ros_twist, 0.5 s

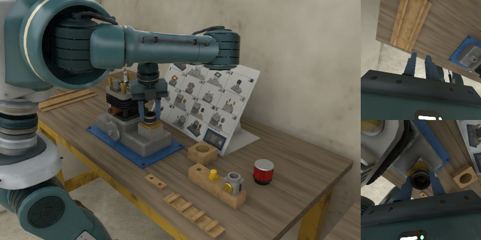R 349 -52 128, 0 0 -100, 87 -50 0, 39. L 315 471 262, 1 -1 -100, 23 -97 1, 22. Base. Camera -237 -821 619, 61 65 -46, 73 -69 0

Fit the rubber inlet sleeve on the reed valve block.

right_twist: {linear: {x: 0.000, y: 0.000, z: -0.004}, angular: {x: 0.00, y: 0.00, z: 0.00}}
right_gripper: {position: 0.054}
left_twist: {linear: {x: 0.000, y: 0.000, z: 0.000}, angular: {x: 0.00, y: 0.00, z: 0.00}}
left_gripper: {position: 0.022}
cmd_vel: {linear: {x: 0.000, y: 0.000}, angular: {z: 0.000}}
